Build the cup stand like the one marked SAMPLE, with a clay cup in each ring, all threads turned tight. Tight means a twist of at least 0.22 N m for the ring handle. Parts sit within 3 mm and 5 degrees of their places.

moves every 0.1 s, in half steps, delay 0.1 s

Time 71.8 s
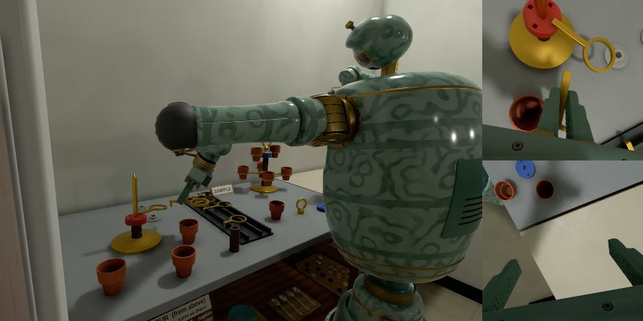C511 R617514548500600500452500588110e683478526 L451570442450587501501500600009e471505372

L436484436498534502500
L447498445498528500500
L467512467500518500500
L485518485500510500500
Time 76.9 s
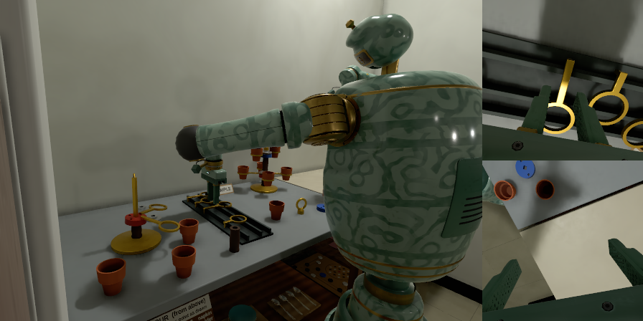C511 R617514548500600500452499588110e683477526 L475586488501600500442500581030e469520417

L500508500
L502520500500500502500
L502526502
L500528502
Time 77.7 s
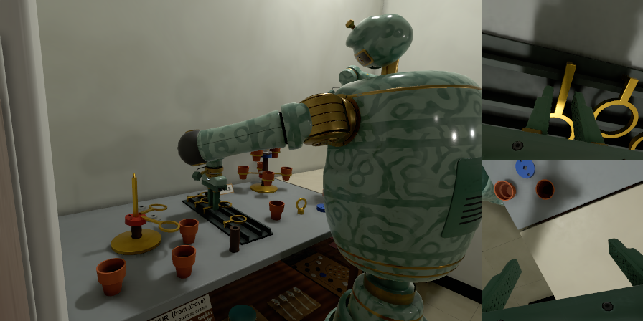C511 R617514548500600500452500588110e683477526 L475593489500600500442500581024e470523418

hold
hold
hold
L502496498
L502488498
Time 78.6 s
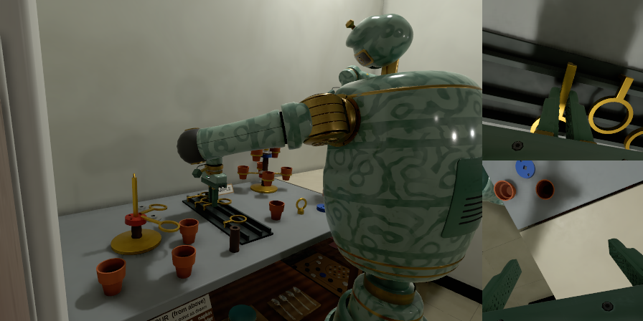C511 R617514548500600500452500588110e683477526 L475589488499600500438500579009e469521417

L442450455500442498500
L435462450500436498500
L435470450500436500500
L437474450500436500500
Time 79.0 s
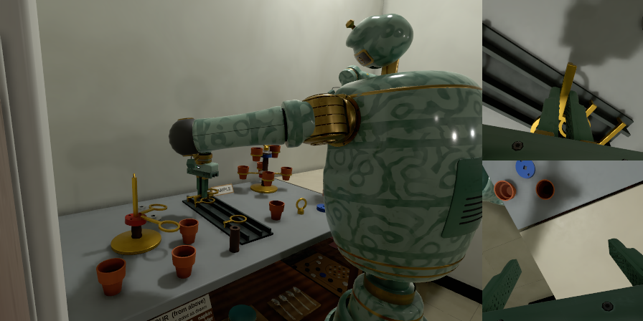C511 R617514548500600500452500588110e683477526 L464578480500600500413500550009e467514408

L437476452500436500500
L437478452500434500500
L439480451500434500500
L439480453500436500500
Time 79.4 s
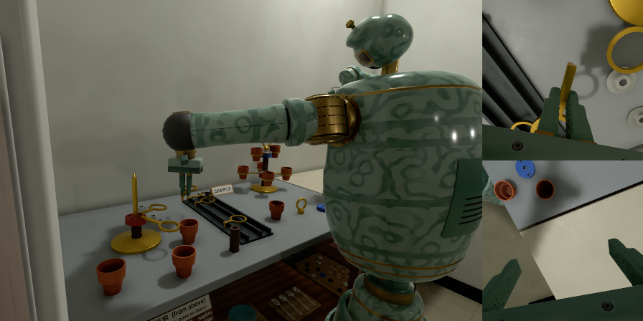C511 R617514548500600500452500588110e683477526 L449573469499600500400499499009e466510398

L439480453500436498500
L439482453500436500500
L437482452500436500500
L437484452500436500500
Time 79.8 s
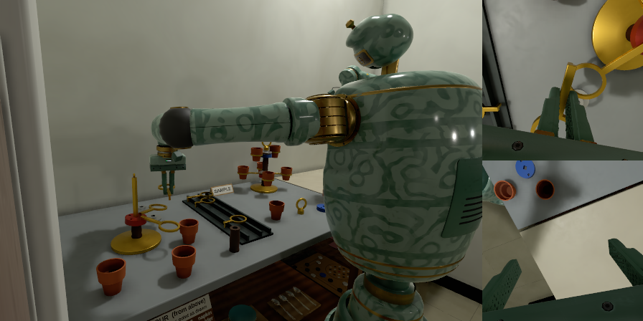C511 R617514548500600500452500588110e683477526 L437570459500600500411500454009e466508393

L435484450500436500500
L433486448500436500500
L431492446500436500500
L435506450500442502500
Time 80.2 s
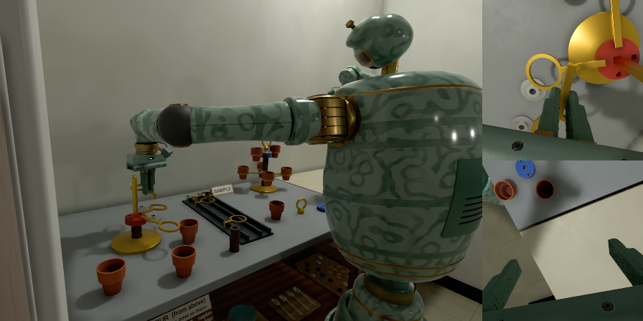C511 R617514548500600500452499588110e683477526 L423567449500600500442500419009e466506391

L448520459500452502500
L468528475500468502500e499500506
L487526491500484502500
L498514498500494500500
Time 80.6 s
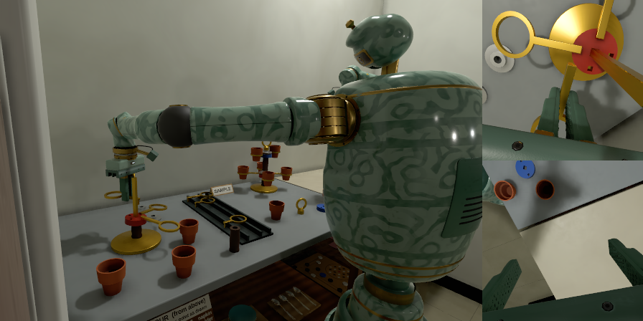C511 R617514548500600500452499588110e683478526 L413571441500600500469500405009e466507392

L502504500500498500500
hold
hold
L497500490
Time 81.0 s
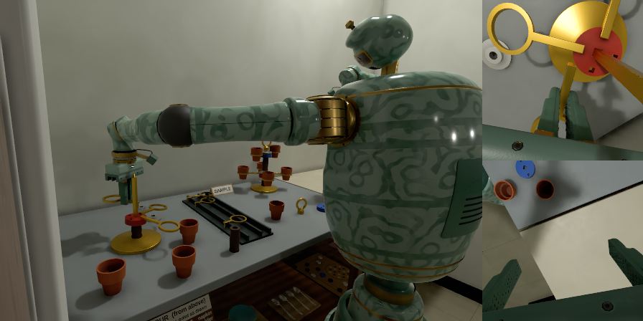C511 R617514548500600500452499588110e683477526 L413572441499600500470500404009e466507392

L494500482
L490500475
L489502473502500500500
L490504477
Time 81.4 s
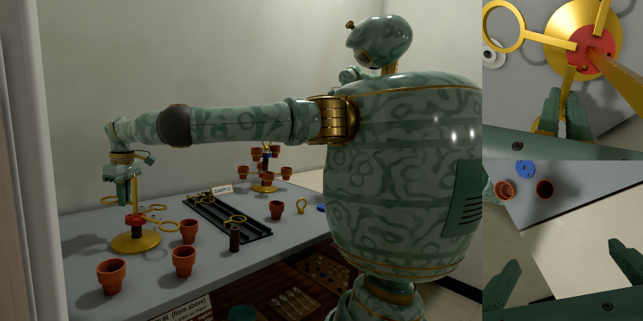C511 R617514548500600500452500588110e683477526 L412573439499600500470500405009e466507391

L494506482
L497508490500502500500
L499512494
L500514498
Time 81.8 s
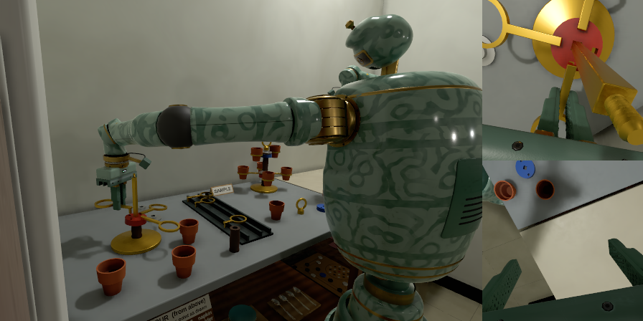C511 R617514548500600500452500588110e683478526 L411574435500600501470501405009e466508389

L500514498
L500514500
L500514500
L500512500
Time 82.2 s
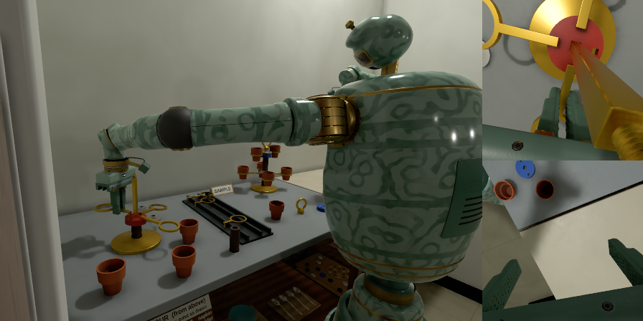C511 R617514548500600500452499588110e683477526 L410578434500600500469500405009e466509390

L502510500
hold
hold
hold
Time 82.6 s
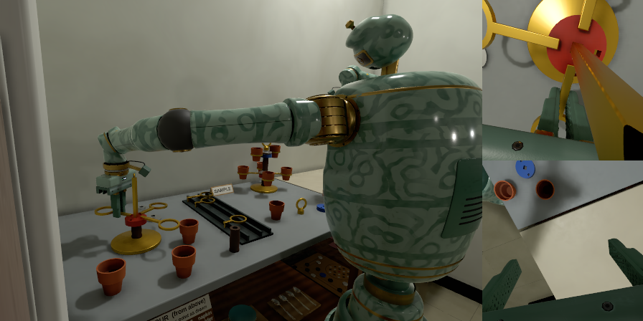C511 R617514548500600500452499588110e683477526 L410579434500600500469500405009e466509390

L500502500500500500515
hold
hold
hold
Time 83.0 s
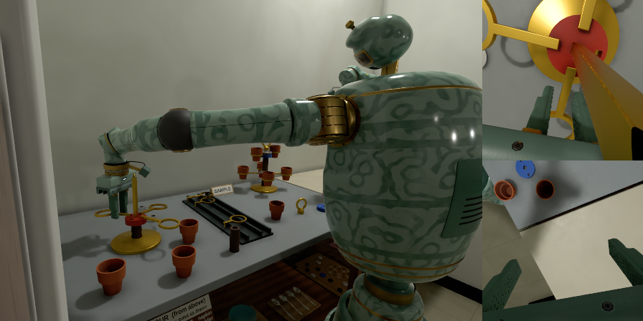C511 R617514548500600500452500588110e683478526 L410580435500600500469500405024e466509391

L500492498
L500482498
L502462498
L504438498
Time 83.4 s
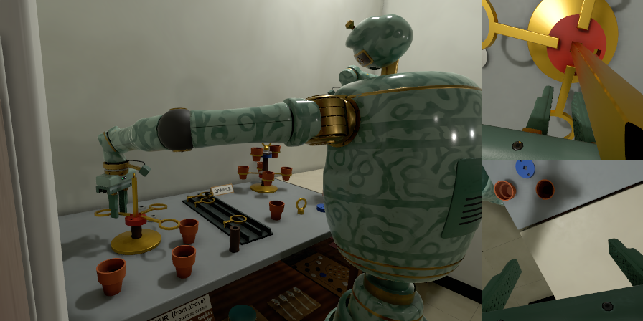C511 R617514548500600500452500588110e683478526 L410578434500600500469500405024e466509390

L510418495
L515404491
L521394486
L526392481
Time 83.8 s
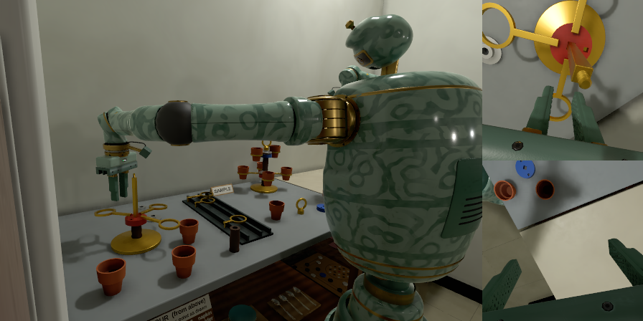C511 R617514548500600500452500588110e683477526 L413560433500600501469501405024e467503384

L534396477
L547406469
L565426462
L580452452
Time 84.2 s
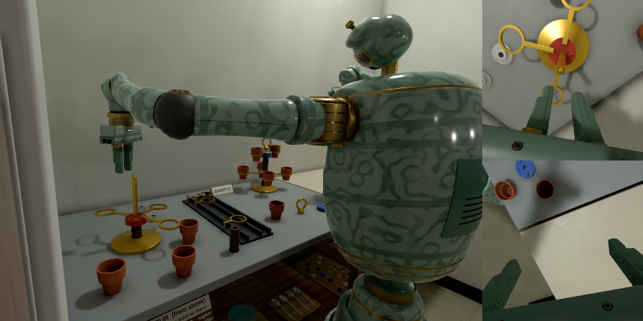C511 R617514548500600500452500588110e683477526 L419542429500600501469501405024e469500378

L589480446
L593502443498500498500
L588520448
L576530457e544510434
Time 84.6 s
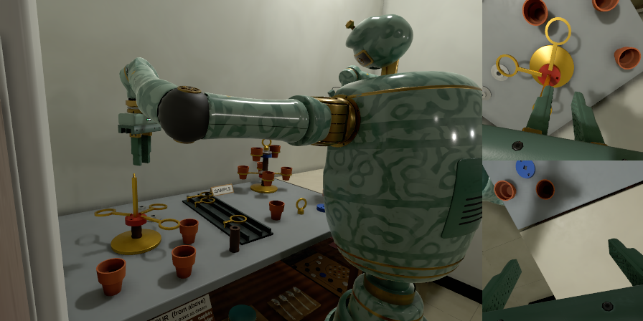C511 R617514548500600500452500588110e683477526 L439537418499600500469500405024e478500357

L559532466e534514455
L538526480500500498500
L521516490
L510506495
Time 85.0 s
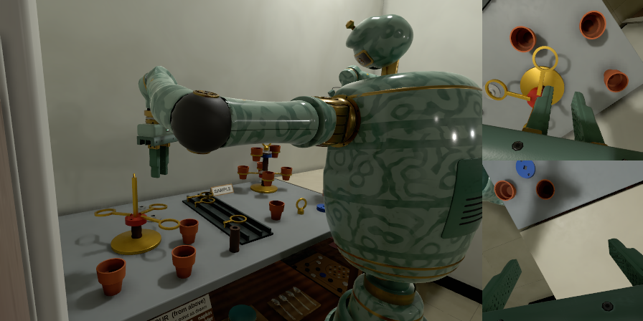C511 R617514548500600500452500588110e683478526 L449542412500600500469500405024e483502350

L504502498
hold
hold
hold
hold
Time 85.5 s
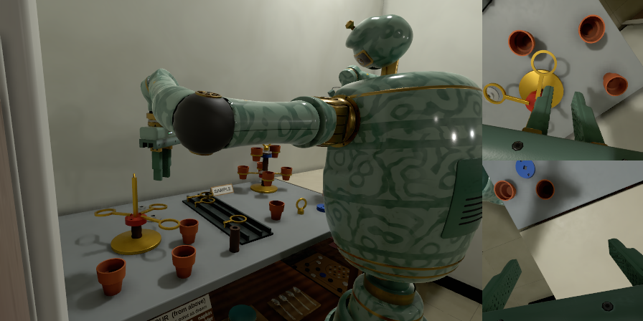C511 R617514548500600500452499588110e683478526 L450543411500600500469500405024e484502350

L500500498
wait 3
R500506500 L500504500e504476498
R500520502e499522506 L495504511508500503500e513444493
R500534502e499538510 L495518513e520420498
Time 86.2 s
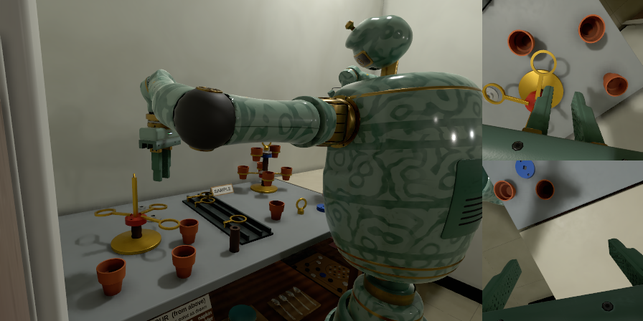C511 R617516548500600500452499588110e683480526 L449544412500600502470502405024e485497349

R500540502e501544510 L504544500498500498500e522402518
R500534500e501540508 L509552491491500495500e526388540
R502516498e502524504 L506530495e525392550
R504500496 L502504500500502500500e519426536
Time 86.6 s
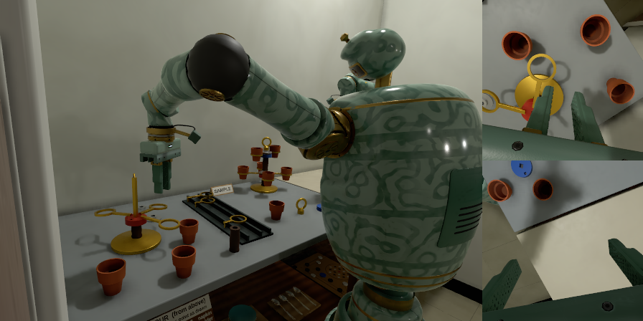C511 R617523549500600500452500588110e683487528 L450552412501600499470499405024e490477356

Le509466513
L502500496502500500500
hold
hold
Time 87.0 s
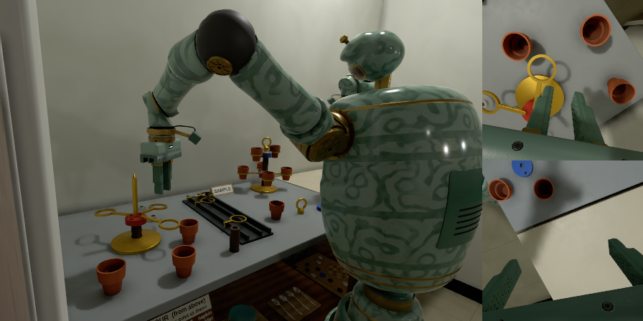C511 R617522548500600501452499588110e683487528 L450551411500600500470500405024e491472357

L502500500500502500500
L506504503502510498500
L515514509504524496500e491524491
L524522518505540491500e485542487
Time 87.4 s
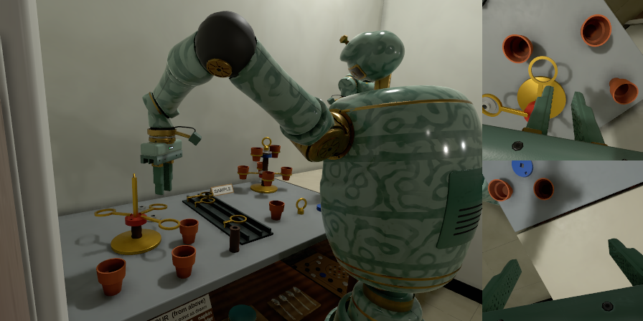C511 R617522548500600500452499588110e683487528 L450552412501600501465501406024e491473357

L531528527509556489500e479556486
L538532541513572491500e473568490
L545532554515588493500e468578497
L550528566518602494500e461586510
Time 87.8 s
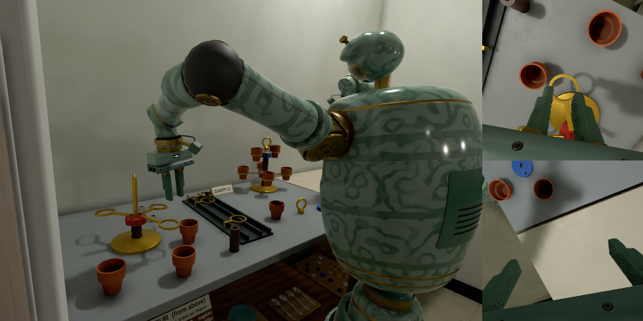C511 R617522548500600500452499588110e683487528 L457559419510599506429511431024e487484354

R500500500 L554520579520614498500e456586524
L554508589523626506500e452582545
L555496595521634514500e449572561
L553482599522640522500e451554577
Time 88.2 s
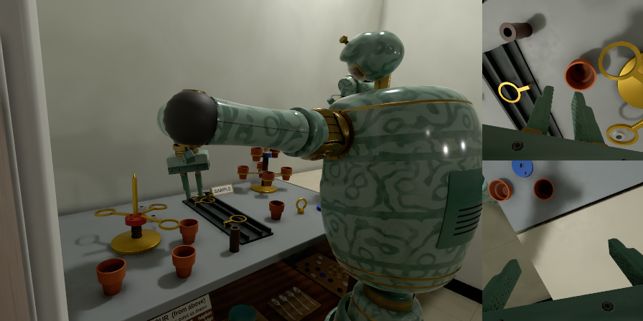C511 R617522548500600500452499588110e683487528 L468562436516598509402515510024e478501359

L549470600519642528500e454542589
Re500500498 L545460594515640535500e461522594
L538450585512632539500e466502593
L533442577508624543500e474486589
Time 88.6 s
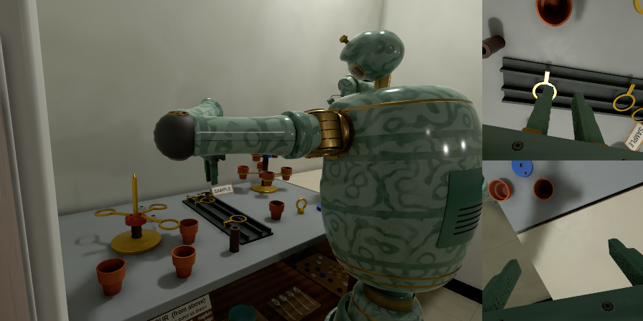C511 R617522548500600500452500588110e683487528 L478556456505599510457493590024e468511377

L526440568504612546500e484474586
L521440558500596546500e491464575
L520446544498578542500e496462563
L515456533497562534500e498472544
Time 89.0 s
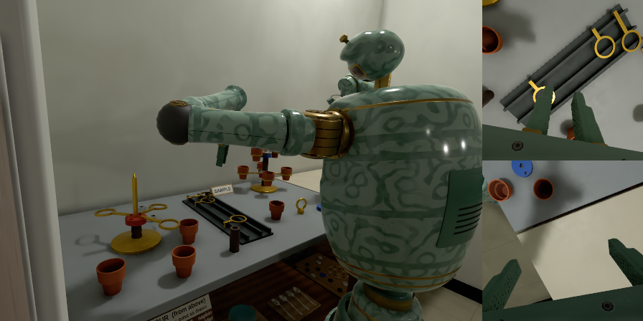C511 R617522548500600500452499588110e683487528 L483544470483597516535491593024e464505395

L510468523496544524500e501478532
L505478514497526516500
hold
hold
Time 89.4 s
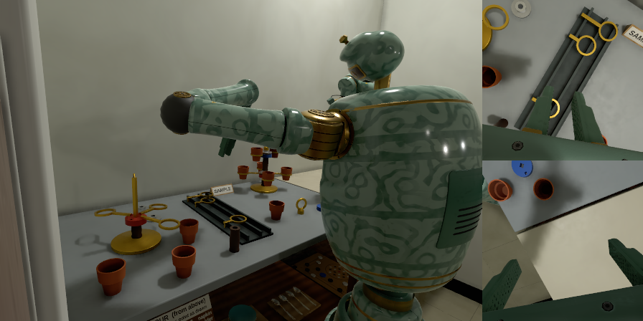C511 R617522548500600500452499588110e683487528 L485538474472594520560501580024e464500402

hold
L498504502500492498500
L495506507500484498500
L489512511498468496500
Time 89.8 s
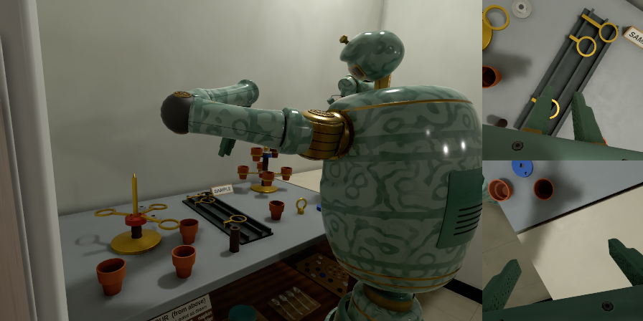C511 R617522548500600500452499588110e683487528 L485538475472594518556500583024e464500404

L485518515497454492500
L484524522497442490500
L482526524497436490500
L482526522499434490500
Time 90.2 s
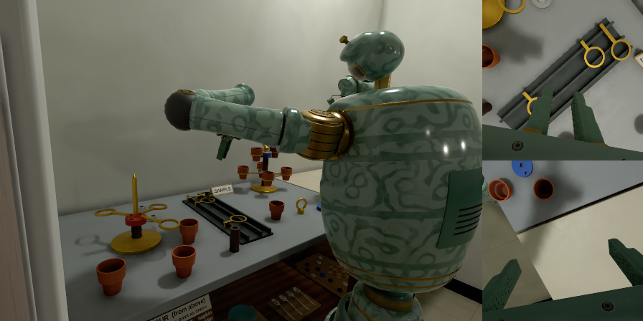C511 R617522548500600500452499588110e683487528 L482542478472596507526500597024e465499409

L484524522501432490500
L486524521501432490500
L486522521501434490500
L486522521503432492500
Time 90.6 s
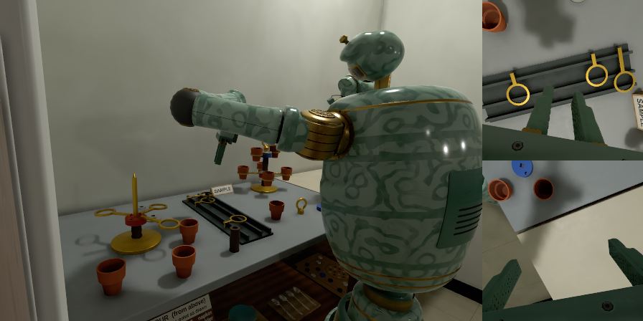C511 R617522548500600500452499588110e683487528 L478548483479598494477501597024e466497417

L488522521505432491506
L488522521505432491500
L488520521505434491500
L488520521507434493500
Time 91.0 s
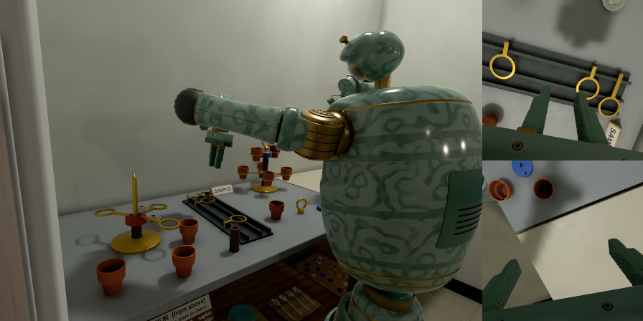C511 R617522548500600500452499588110e683487528 L475553488490599489429501571030e467497423

L488520523509432493500
L488520523510432495500
L486520523510432495500
L486520523510432497500
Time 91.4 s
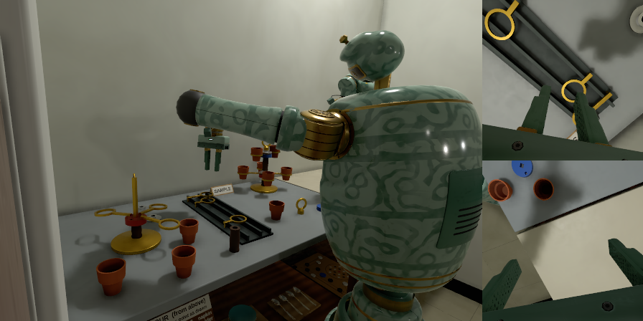C511 R617522548500600500452499588110e683487528 L473557493498600491406501535030e468498425

L486520525510432497500
L486518525510434499500
L486520523508434501500
L484520524508432501500
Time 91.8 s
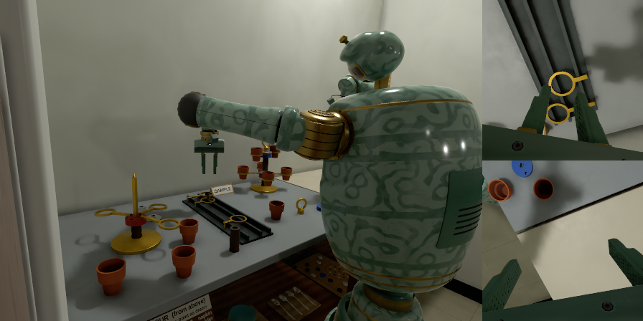C511 R617522548500600500452499588110e683487528 L469561498501600498401501487030e468499427

L484520526510432501500e503498510
L482520526510432503500e505492512
L482518524509432505500e505496514
L482518524507432507500
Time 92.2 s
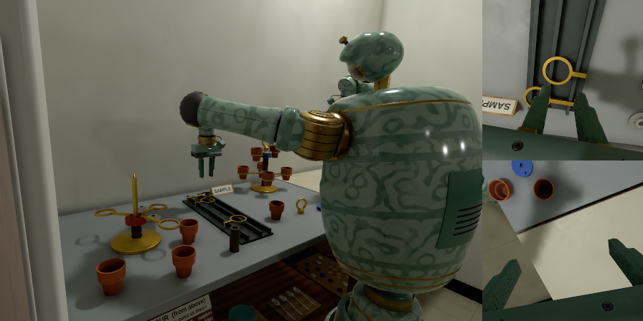C511 R617522548500600500452499588110e683487528 L465566504498600504422501437030e469498430

L482522522507432507500
L480520524505432508500
L482520524505432508500
L482522522503432508500
